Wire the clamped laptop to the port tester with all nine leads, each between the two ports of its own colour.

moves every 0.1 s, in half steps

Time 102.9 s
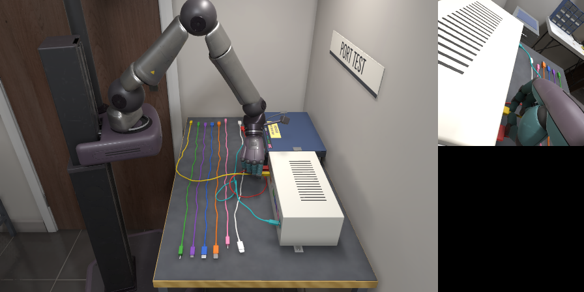C532 R531667469508600499485501401000t516539606i519554607m507544568r490541560l479540555e485541481

Rt502490503i498511501r500500503
R498496498t502492501i499505501r500500502l500500503
R490480499500502500500t503493500i500501500
R479464494500506500500r500500502
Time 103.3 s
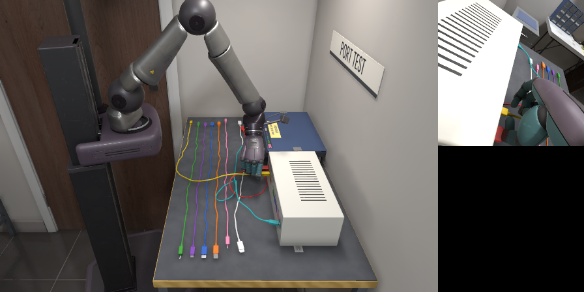C532 R531666469508600500485501401009t517530607i518564608m507543574r490541564l479539560e484540480

R466464477500520502500t502498500i500499500
R457478457500536502500t499502500
R451494440500552504500t499504500
R446502428500562504500
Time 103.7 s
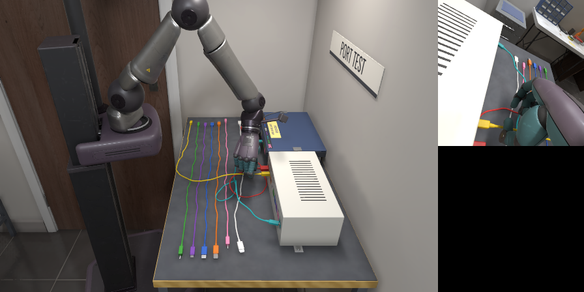C532 R525661463507600498467501406009t518529607i518563608m507543574r490541565l479539560e480537478

R444506420502568504500
R442508418502570504500
R439512416504572504500e502516454
R442516418504570504500
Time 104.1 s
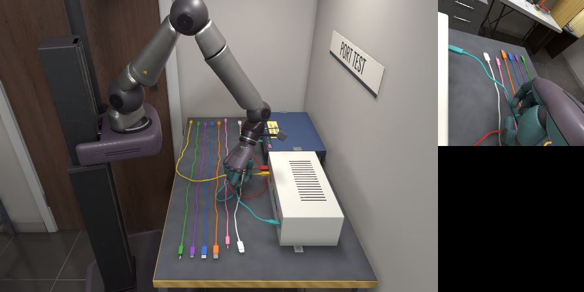C532 R515663449504600497431501427007t518531607i518563608m507543574r490541565l479539560e480539470

R442522418504570504500
R442526418504570504500
R442528418504570502500
R444530422502566502500
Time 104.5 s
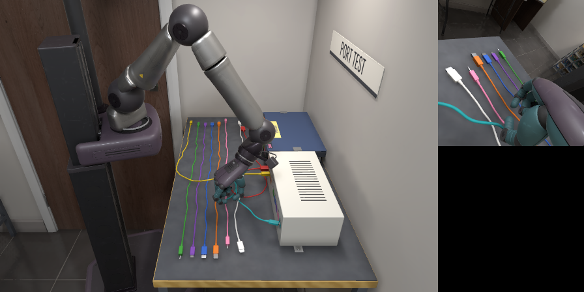C532 R505667435501600499407501463007t518531607i518563608m507543574r490541565l479539560e480543460

R451528432502558502500e486534429
R459524443502550502500e480532429
R469516458502536500500e475526438
R478510470502526500500e478518454
